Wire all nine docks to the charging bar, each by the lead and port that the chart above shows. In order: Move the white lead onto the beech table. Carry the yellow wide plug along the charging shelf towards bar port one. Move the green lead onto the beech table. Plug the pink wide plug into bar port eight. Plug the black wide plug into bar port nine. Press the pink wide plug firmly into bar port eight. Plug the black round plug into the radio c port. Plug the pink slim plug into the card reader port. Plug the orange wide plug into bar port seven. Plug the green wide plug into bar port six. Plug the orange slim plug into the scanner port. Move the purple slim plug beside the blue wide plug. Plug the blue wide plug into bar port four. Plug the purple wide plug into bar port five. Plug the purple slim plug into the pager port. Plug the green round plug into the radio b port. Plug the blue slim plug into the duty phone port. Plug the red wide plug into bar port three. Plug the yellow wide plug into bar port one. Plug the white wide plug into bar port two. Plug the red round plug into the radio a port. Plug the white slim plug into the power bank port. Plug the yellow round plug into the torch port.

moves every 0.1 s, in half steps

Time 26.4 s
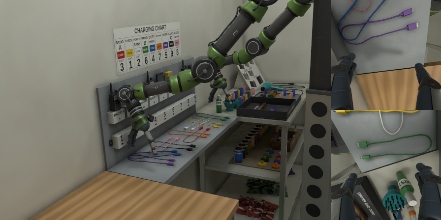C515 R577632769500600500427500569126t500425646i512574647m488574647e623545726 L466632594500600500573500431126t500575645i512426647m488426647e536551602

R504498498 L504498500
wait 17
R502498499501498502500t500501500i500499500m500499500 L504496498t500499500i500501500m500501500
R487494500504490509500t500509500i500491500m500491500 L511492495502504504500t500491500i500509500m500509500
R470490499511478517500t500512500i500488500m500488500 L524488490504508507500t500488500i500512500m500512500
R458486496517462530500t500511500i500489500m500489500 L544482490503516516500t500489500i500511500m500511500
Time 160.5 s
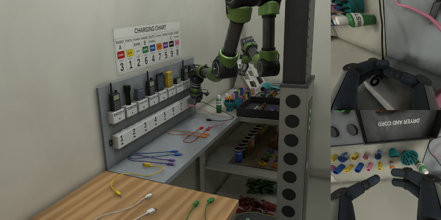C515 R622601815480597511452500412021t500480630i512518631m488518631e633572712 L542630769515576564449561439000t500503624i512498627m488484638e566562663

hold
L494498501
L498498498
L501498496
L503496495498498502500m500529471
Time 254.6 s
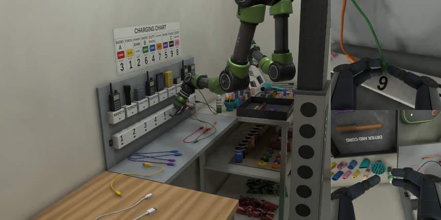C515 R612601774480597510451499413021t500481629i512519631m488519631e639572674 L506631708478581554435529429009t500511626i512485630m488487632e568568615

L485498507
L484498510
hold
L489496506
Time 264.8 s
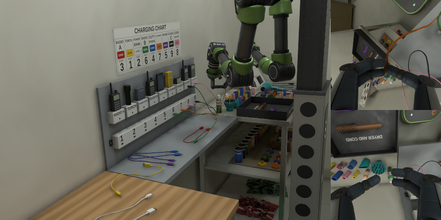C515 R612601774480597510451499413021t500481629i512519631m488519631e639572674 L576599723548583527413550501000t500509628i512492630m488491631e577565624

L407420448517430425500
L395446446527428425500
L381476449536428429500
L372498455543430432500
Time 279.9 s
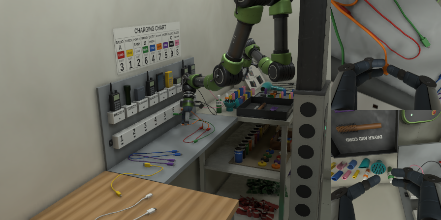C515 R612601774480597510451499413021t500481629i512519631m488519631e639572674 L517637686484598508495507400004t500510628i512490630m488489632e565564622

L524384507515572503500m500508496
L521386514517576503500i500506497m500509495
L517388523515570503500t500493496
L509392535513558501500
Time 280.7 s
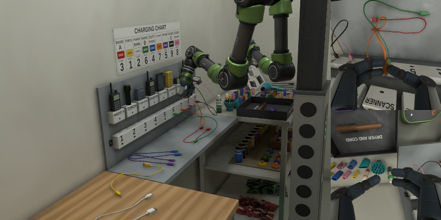C515 R612601774480597510451499413021t500481629i512519631m488519631e639572674 L519605697493596528441519422004t500510628i512490631m488489632e567566620

L462496541i500504497
L471502527
L482502512
hold
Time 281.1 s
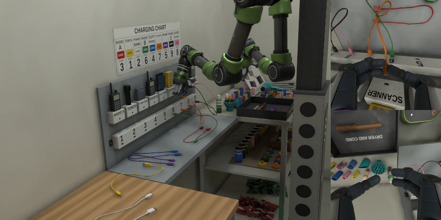C515 R612601774480597510451499413021t500481629i512519631m488519631e639572674 L513604705494596528441519421004t500510628i512490630m488489632e564562626

hold
hold
hold
hold
L492492500510498490500
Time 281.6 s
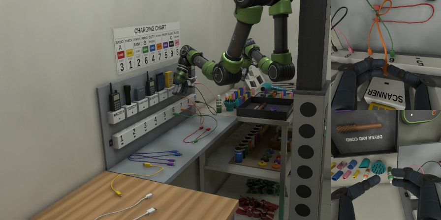C515 R612601774480597510451499413021t500481629i512519631m488519631e639572674 L512604705493596528441519422004t500510628i512490630m488489632e563562626

L482486504520496479500
L477482505525496474500
L478484503524496477500
L484490501517498484500
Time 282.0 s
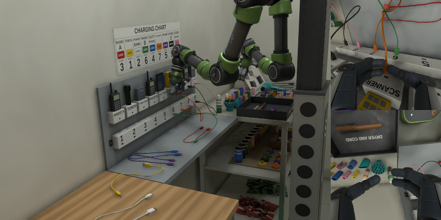C515 R612601774480597510451499413021t500481629i512519631m488519631e639572674 L509602706504592539446535423004t500510628i512490630m488489632e560562625

L490498502512498489500
L497500505
L499502504
L496502503
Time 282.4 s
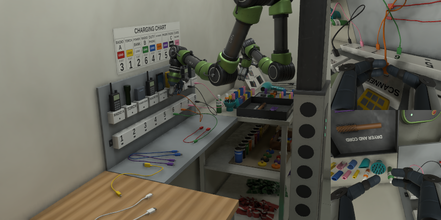C515 R612601774480597510451499413021t500481629i512519631m488519631e639572674 L508602708508589544449541425002t500510628i512492629m488488632e558562625

Lt500495497i500502500m500509495
L494500499t500494496m500510494
L494498501t500493496i500503499
L494496501
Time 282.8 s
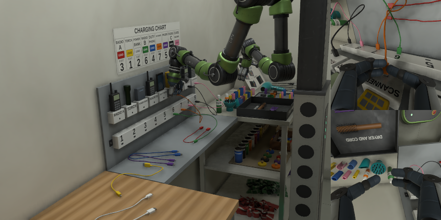C515 R612601774480597510451499413021t500481629i512519631m488519631e639572674 L508602708508590544448541425002t500509628i512493629m488488632e558561625

Lm500511493
L494496501
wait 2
L496496499498500500500
L496496499496502501500
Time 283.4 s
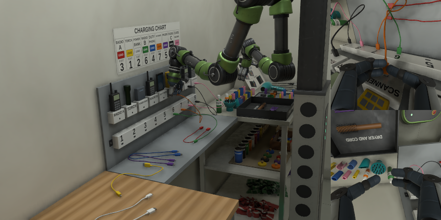C515 R612601774480597510451499413021t500481629i512519631m488519631e639572674 L508602708508590544448541425002t500509628i512493629m488488632e558561625

L498496498492504500500
L497496496490508500500
hold
hold
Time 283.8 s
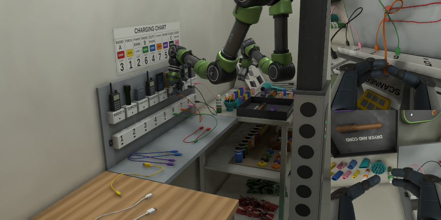C515 R612601774480597510451499413021t500481629i512519631m488519631e639572674 L508602707510592539446538425002t500509628i512493629m488488632e557560627

hold
hold
L500496498496500503500t500492496i500502500m500512493
L500496498495500503500
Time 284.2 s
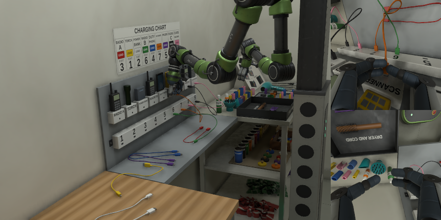C515 R612601774480597510451499413021t500481629i512519631m488519631e639572674 L508602707510592538445536424001t500509628i512493629m488488632e557560627

L500496498495500503500
L498496498496500503500
L496496499
L494498501498500502500
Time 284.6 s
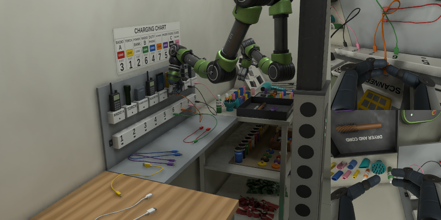C515 R612601774480597510451499413021t500481629i512519631m488519631e639572674 L508601707509593535445534424001t500509628i512494630m488488633e557560628

L492498502t500493495m500513491
hold
hold
L492496502
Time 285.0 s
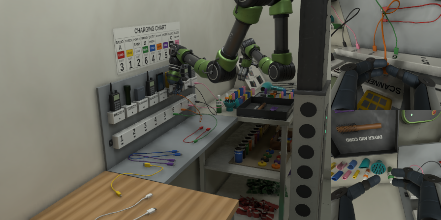C515 R612601774480597510451499413021t500481629i512519631m488519631e639572674 L508602707508593535445533424001t500509628i512494630m488488632e557559629

L492496502
hold
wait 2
L492498502t500491494i500502499m500515490
L490498502502500502500t500486489i500507496m500519486
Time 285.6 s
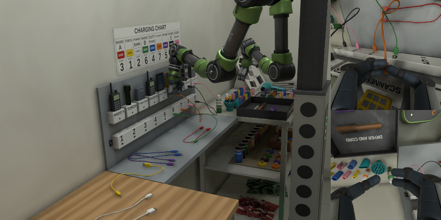C515 R612601774480597510451499413021t500481629i512519631m488519631e639572674 L508602707508593535445533424001t500509628i512494630m488488632e557559629

L489498504503500504500t500485488i500508496m500520485
L487498505t500484488m500521485
L485498507
L483498508
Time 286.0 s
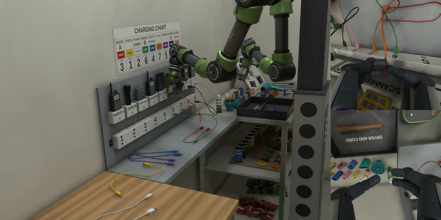C515 R612601774480597511451499413021t500481629i512519631m488519631e639572674 L507602707508593536444534424000t500508627i512494630m488488632e557559629

L481498508i500511492m500519489
hold
hold
L482498510
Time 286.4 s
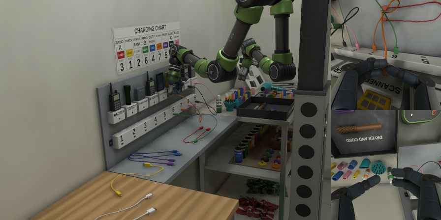C515 R613601774480597511451499413021t500481629i512519631m488519631e639572674 L507602707508593536444533424000t500508627i512495630m488488632e557559629

L482498510
hold
hold
L487498507501498504500
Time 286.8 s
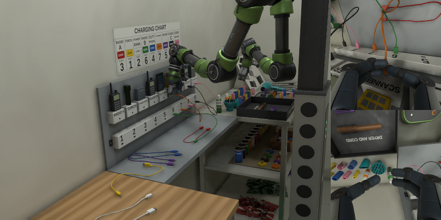C515 R613601774480597511451499413021t500481629i512519631m488519631e639572674 L507602707507593536444534424000t500508627i512495629m488488632e557559629

L493498504501496506500
L496498503501494506500
L500498502499496504500
L500498500t500485489i500506495m500519487
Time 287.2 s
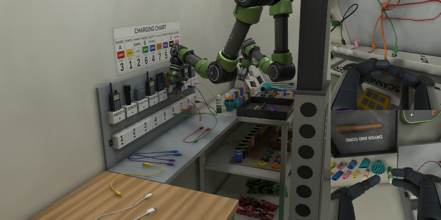C515 R612601774480597510451499413021t500481629i512519631m488519631e639572674 L507601707504593536445532423000t500508627i512499627m488488633e558560628

hold
L498498502i500504498m500520487
L496498503
L493498506
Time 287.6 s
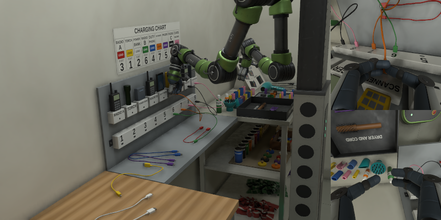C515 R612601774480597510451499413021t500481629i512519631m488519631e639572674 L507601707504593536445532422000t500507626i512499626m488487633e558560628

L491498506
hold
hold
Li500503499m500521486
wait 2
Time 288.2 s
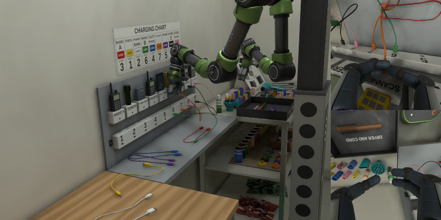C515 R612601774480597511451499413021t500481629i512519631m488519631e639572674 L507601707504593535445532422000t500507626i512499626m488487633e558560628

L491500506
L489500506
L487500507
L486500509
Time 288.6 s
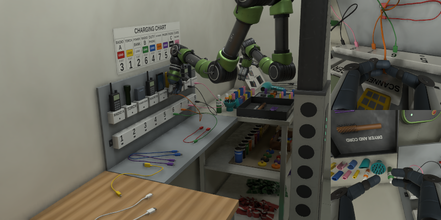C515 R612601774480597511451499413021t500481629i512519631m488519631e639572674 L507601707504593535445532423000t500507626i512500626m488487633e558560628

Li500506496m500520487
L484500510
hold
hold
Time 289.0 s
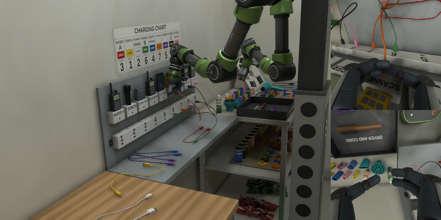C515 R613601774480597511451499413021t500481629i512519631m488519631e639572674 L506601707504593535445532423000t500507626i512500626m488487633e557559629

hold
hold
L493500506t500489493i500504498m500516491
L496500503t500496498i500502499m500506497
L498500500t500501500i500499500m500499500
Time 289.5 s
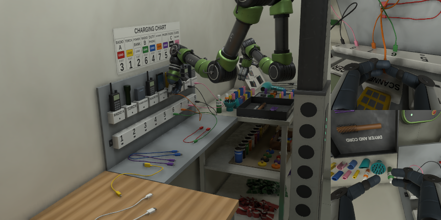C515 R612601774480597511451499413021t500481629i512519631m488519631e639572674 L506601707503593536445532423000t500507626i512500626m488487633e557559629

L500498500t500502500i500498500m500498500
Lt500504500i500496500m500496500
Lt500505500i500495501m500495500
L500498498500500502500t500509502i500484504m500494499
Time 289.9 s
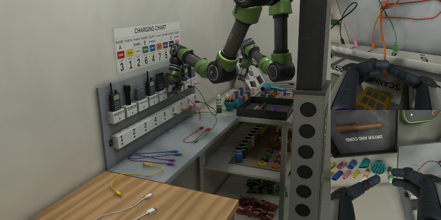C515 R612601774480597510451499413021t500481629i512519631m488519631e639572674 L506601707503593536445532422003t500511626i512498625m488484633e558560628

L502494498503500504500i500480505m500496498
L503490495503500505500t500506502i500479505m500498498
L506486491504500509500t500503502i500489503m500500499
L511478483507500513500i500499501
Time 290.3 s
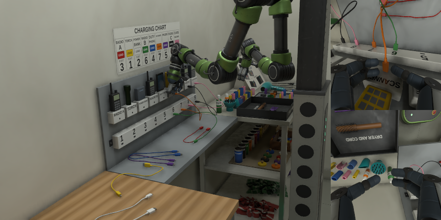C515 R612601774480597510451499413021t500481629i512519631m488519631e639572674 L506600707501593537444531423022t500518628i512477630m488481631e559561627

L514472479510500516500t500501501i500504500
L517468474512500520500
L519472475510500520500
L514480481
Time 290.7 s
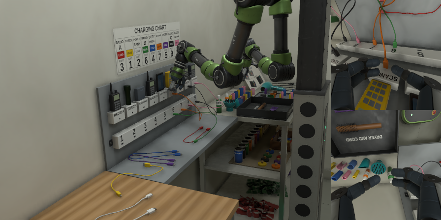C515 R612601774480597510451499413021t500481629i512519631m488519631e639572674 L509595704491590543441530425021t500519629i512481630m488481631e564565621

L508490490504500507500
hold
hold
hold
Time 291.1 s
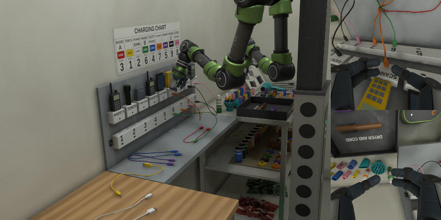C515 R612601774480597510451499413021t500481629i512519631m488519631e639572674 L509594703488589544440529425021t500519629i512481630m488481631e565566619

L514496477500496500500
L525496452500488500500
L528508419505466503500
L519522396511444506500
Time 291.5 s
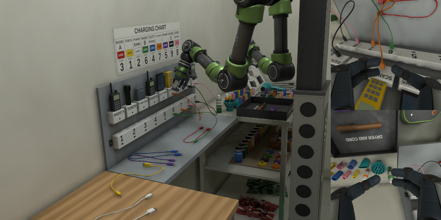C515 R612601774480597510451499413021t500481629i512519631m488519631e639572674 L512594699486589543443529423021t500519629i512481630m488481631e568568614

L508538384520424508500
L498546384528414506500
L491550391533410501500
L489548398534410497500
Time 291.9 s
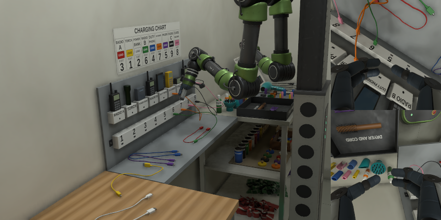C515 R612601774480597510451499413021t500481629i512519631m488519631e639572674 L512600680464583543479538410021t500519629i512481630m488481631e577572597

L487546409535408491500
L486542415534408487500
L487542421531408483500
L486540423529408482500
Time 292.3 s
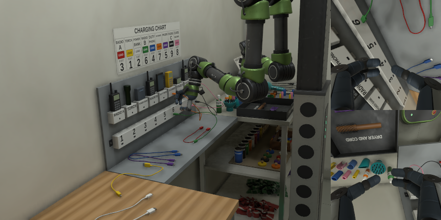C515 R612601774480597510451499413021t500481629i512519631m488519631e639572674 L509609663445577533535557425021t500519629i512481630m488481631e582573588

L487538427526408478500
L485536430526408476500
L484538434521408475500
L484538434519408474500
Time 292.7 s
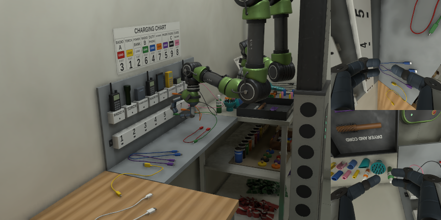C515 R612601774480597510451499413021t500481629i512519631m488519631e639572674 L506616650443581513574558465021t500519629i512481630m488481631e583573586

L482538434516408470500
L482538432515408466500
L479540431513408465500
L477542429511410463500
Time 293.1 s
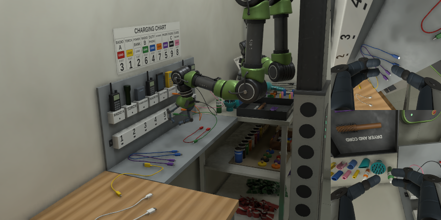C515 R612601774480597510451499413021t500481629i512519631m488519631e639572674 L503623639458590493589543516021t500519629i512481630m488481631e580573589

L476546425510412459500
L473550420509414455500
L471558410508416449500
L470566404509422447500
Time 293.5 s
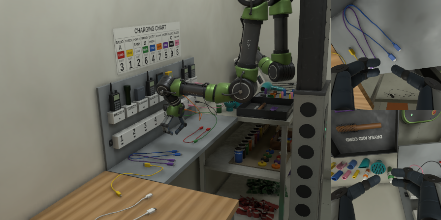C515 R612601774480597510451499413021t500481629i512519631m488519631e639572674 L499632625489598484576519562021t500519629i512481630m488481631e572572591

L472572408510430459500
L477572419509442476500
L485564440506462491500
L492552461
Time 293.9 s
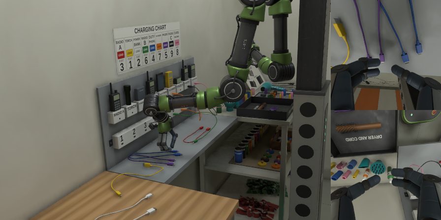C515 R612601774480597510451499413021t500481629i512519631m488519631e639572674 L496643612513599490553502585021t500519629i512481630m488481631e562570590

L498532480
hold
hold
L500500500498500500500
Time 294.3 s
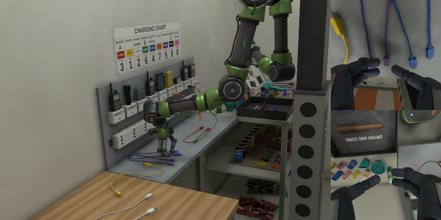C515 R612601774480597510451499413021t500481629i512519631m488519631e639572674 L495648609514599491549501587021t500519629i512481630m488481631e561570590

hold
hold
L505510497
L509520496
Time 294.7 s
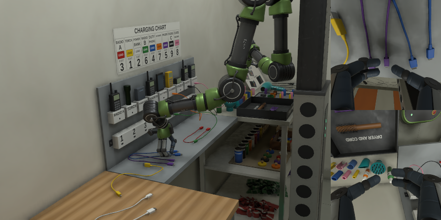C515 R612601774480597510451499413021t500481629i512519631m488519631e639572674 L495649609514599490549502587021t500519629i512481630m488481631e561570590

L509530496
L506532499
L502528500
L502524500
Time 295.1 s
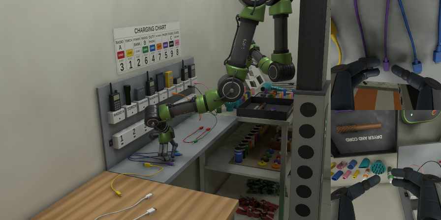C515 R612601774480597510451499413021t500481629i512519631m488519631e639572674 L496654609514599490549502587021t500519629i512481630m488481631e560570590

hold
L502508500
hold
hold
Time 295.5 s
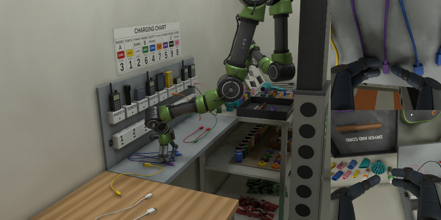C515 R612601774480597510451499413021t500481629i512519631m488519631e639572674 L496655609514599490549502587020t500519629i512481630m488482630e560570590

Lt500501501
hold
Lt500497501i500504500m500503501
Lt500496501m500504501
L502504498i500505501
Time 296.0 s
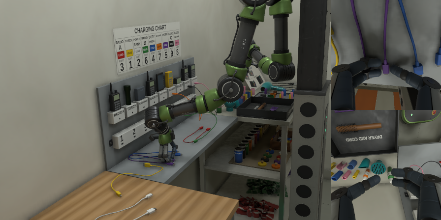C515 R612601774480597510451499413021t500481629i512519631m488519631e639572674 L496655609514599490549502587014t500516629i512484630m488485630e560570590

Lt500496501i500505501m500504501
Lt500496500i500505500m500504500
Lt500495500i500505500m500505500
Lt500501500i500501500m500502500
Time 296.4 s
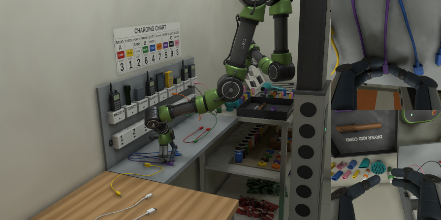C515 R612601774480597510451499413021t500481629i512519631m488519631e639572674 L496655609514599490549502587008t500513629i512487631m488488630e560570590

Lt500498499i500502499m500501499
Lt500495497i500504498m500503498
Lt500492495i500506497m500505497
hold
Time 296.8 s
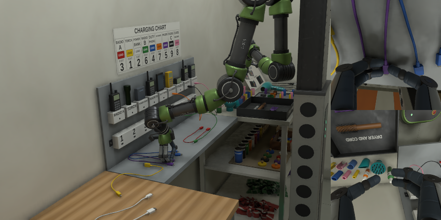C515 R612601774480597510451499413021t500481629i512519631m488519631e639572674 L496655609514599490549502587007t500512628i512487630m488489630e560570590

Lt500493496
Lt500494498
hold
L504502499
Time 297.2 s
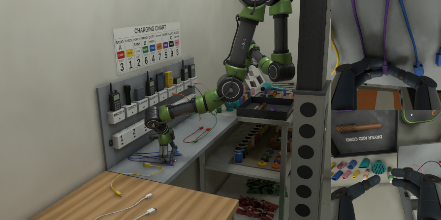C515 R612601774480597510451499413021t500481629i512519631m488519631e639572674 L496655609514599490549502587005t500511627i512487630m488489630e560570590

L502492500
L503478504
L500456510500496500500t500496498i500507496m500506497
L497440523498488500500t500499500i500506497m500505497
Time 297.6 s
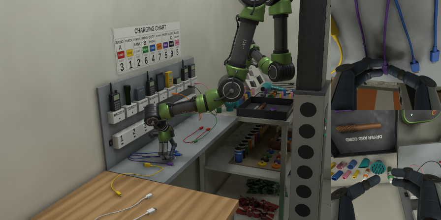C515 R612601774480597510451499413021t500481629i512519631m488519631e639572674 L495651610514599490548502588005t500510627i512487631m488488631e561570590

L491442545494472501500
L486454568492456502500
L479482584490446500500
L477508587492448500500
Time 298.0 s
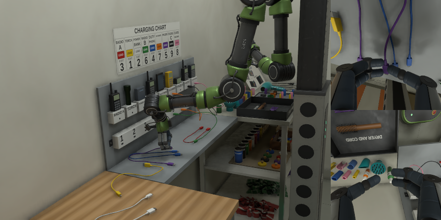C515 R612601774480597511451499413021t500481629i512519631m488519631e639572674 L493644619516598489529506596006t500511628i512488631m488489630e562570592

L482534569494462501500t500497499i500506496
L491548545t500496498m500505497
L496548521t500495498i500507496m500506497
L502538508
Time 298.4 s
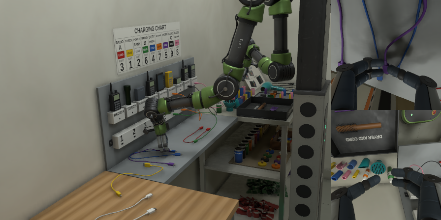C515 R612601774480597510451499413021t500481629i512519631m488519631e639572674 L491652629517598489512509599005t500511628i512488631m488489631e558569594

L502524502m500506496
Lt500498500i500506496m500505497
hold
hold
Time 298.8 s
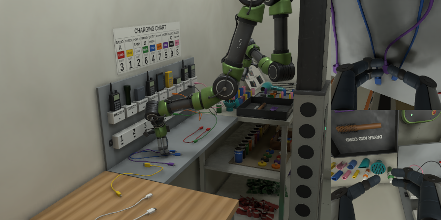C515 R612601774480597510451499413021t500481629i512519631m488519631e639572674 L491654629517598489513509599006t500511629i512488631m488489631e557569595

Lt500497499
hold
Lt500498499i500503498m500502498
Lt500501500i500501500m500501500
Lt500502500i500498500m500498500
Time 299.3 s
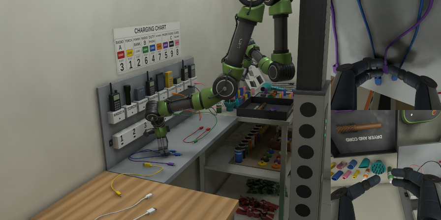C515 R612601774480597510451499413021t500481629i512519631m488519631e639572674 L491654629517598489513509599007t500512629i512488631m488489631e557569595

Lt500503500i500497500m500497500
Lt500504500i500496500m500496500
Lt500505500i500495500m500494500
Lt500505501
